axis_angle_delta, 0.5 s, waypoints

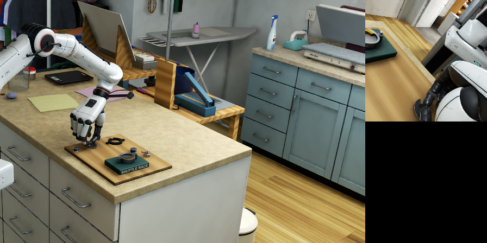R 579 -118 17, -7 -1 -100, -100 2 7, 0, tips 24 55 154, 26 77 156, 9 61 101, -14 57 91, -30 56 81. Base. Camera -927 -1169 862, 85 38 -36, 44 -89 10

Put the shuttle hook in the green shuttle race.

position: 0.0 0.0 0.9; thumb: 0.0 0.3 0.0; index: 0.0 -0.2 -0.1; middle: 0.0 0.1 -0.7; ring: 0.0 0.1 -0.5; little: 0.0 0.2 -0.5
base: 0.0 0.0 0.0
